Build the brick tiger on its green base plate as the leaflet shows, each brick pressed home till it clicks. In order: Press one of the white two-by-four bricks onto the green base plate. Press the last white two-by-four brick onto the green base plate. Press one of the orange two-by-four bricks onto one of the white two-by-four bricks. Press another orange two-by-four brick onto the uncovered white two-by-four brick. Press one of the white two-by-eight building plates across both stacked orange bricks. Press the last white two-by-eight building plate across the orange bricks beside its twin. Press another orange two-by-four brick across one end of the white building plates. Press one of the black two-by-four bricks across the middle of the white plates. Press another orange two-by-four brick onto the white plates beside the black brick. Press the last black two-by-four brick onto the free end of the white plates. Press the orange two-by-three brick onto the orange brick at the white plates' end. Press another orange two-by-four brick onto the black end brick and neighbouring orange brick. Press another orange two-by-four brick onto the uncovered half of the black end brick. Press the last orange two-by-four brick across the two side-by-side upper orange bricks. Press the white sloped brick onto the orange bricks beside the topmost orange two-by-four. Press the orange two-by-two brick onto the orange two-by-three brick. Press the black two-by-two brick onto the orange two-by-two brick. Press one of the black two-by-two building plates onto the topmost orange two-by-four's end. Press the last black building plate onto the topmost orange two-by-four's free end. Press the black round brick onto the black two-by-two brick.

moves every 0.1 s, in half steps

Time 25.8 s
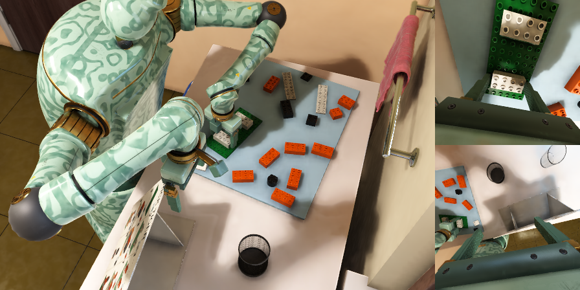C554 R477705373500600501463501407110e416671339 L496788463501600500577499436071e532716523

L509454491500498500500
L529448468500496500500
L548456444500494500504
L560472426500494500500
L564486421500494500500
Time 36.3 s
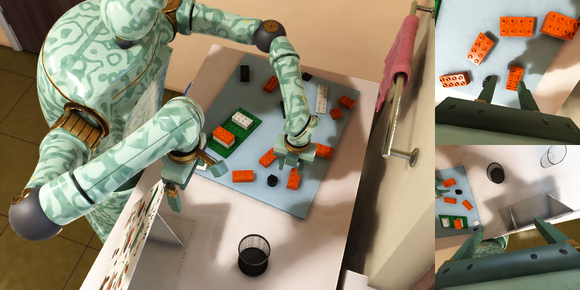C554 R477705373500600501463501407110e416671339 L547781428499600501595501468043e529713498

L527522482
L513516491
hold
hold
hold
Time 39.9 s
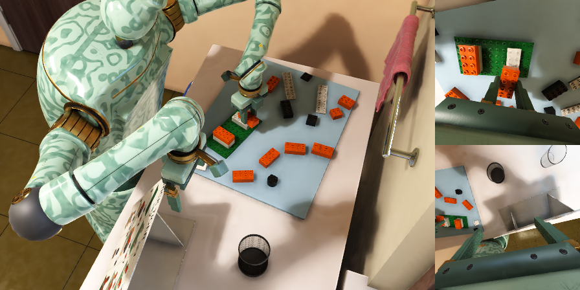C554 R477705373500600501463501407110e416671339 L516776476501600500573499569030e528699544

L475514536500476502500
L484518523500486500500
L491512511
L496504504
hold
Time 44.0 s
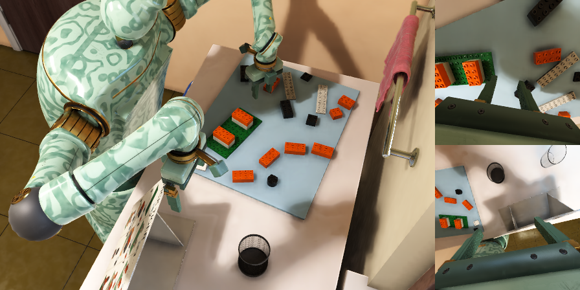C554 R477705373500600501463501407110e416671339 L530773499500600499586500551043e515702567

L563510563500536498500
L563514563500536498500
L563518563502538500500
L561520563502536500500
L556524558500534498500
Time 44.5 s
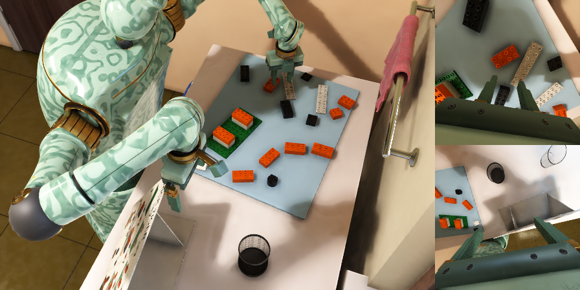C554 R477705373500600501463501407110e416671339 L547777516499600500598501520043e509706575

L550526550500530498500
L535526535500520498500e500502500
L521526520500512498500
L509516509
hold
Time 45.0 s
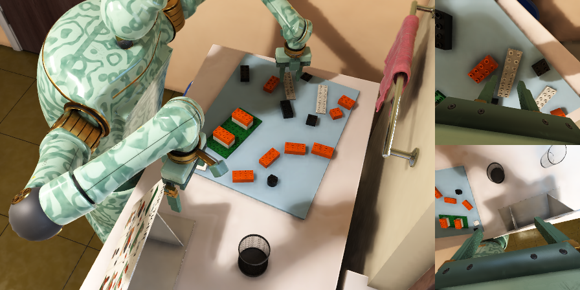C554 R477705373500600501463501407110e416671339 L553783523500600500600500506043e508708576

hold
hold
hold
L500510500500502500500
L502522498
L502532498
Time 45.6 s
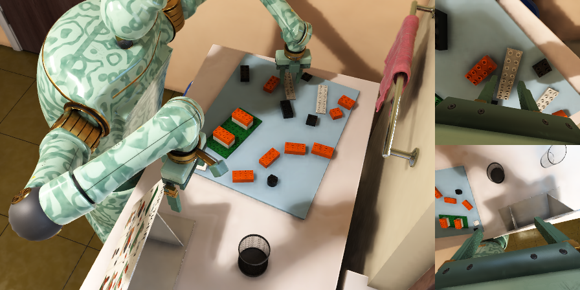C554 R477705373500600501463501407110e416671339 L554787523500600500600500505043e509708575

L500534500
L498526502
L498514500
hold
hold
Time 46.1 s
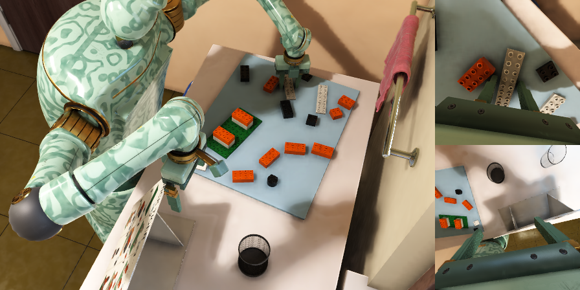C554 R477705373500600501463501407110e416671339 L554792523500600500600500505043e510710574

L500498502500500500460
L500498502500500500460
L500500500500500500469
hold
L498494500
L496472496500502500500
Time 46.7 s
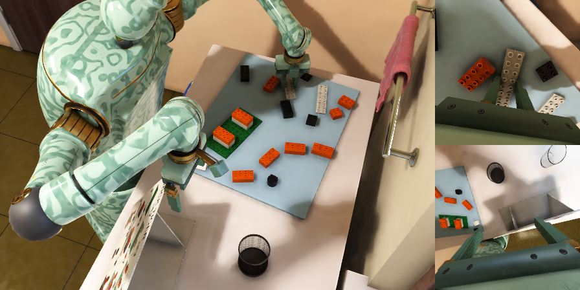C554 R477705373500600501463501407110e416671339 L554790523500600500600500505031e510710574

L489450489500506500500
L471438466500514500500
L452440442500522500500
L437452427502528500500
L428464422500530500500e524480472
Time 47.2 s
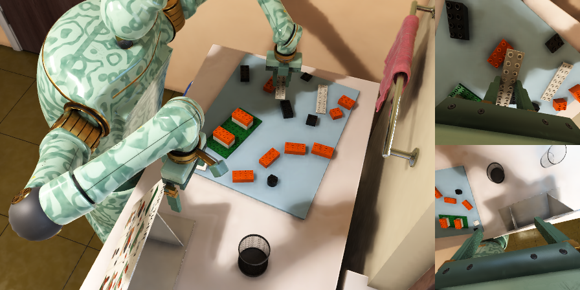C554 R477705373500600501463501407110e417671339 L543776510501600501599499487031e510706574

L422474422500532500500
L418480421500534502500
L416486423500534502500
L415490427498534502500
L411494429498534500500
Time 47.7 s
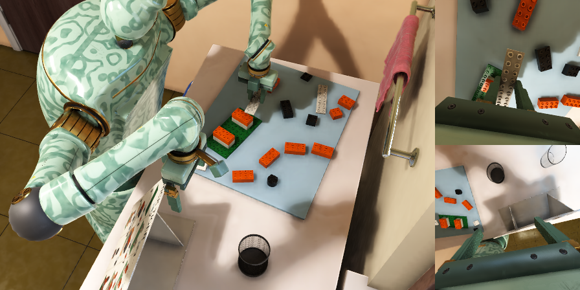C554 R477705373500600501463501407110e417670339 L521772489501600500590499457031e520702562

L411498431498532500500
L415506437500530502500e541490413
L424512446500526502500
L447520464498518502500
L467524479498510502500
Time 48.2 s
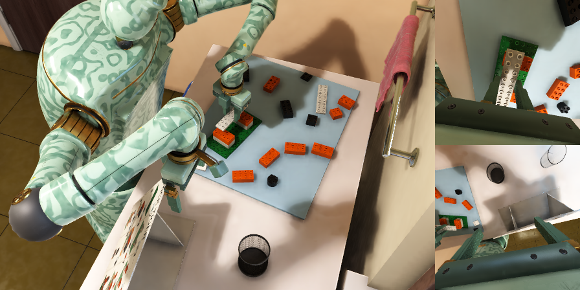C554 R477705373500600501463501407110e417671339 L502775475501600500578499438031e529701540

L485518493
L496506498500502500500
hold
hold
L498506500
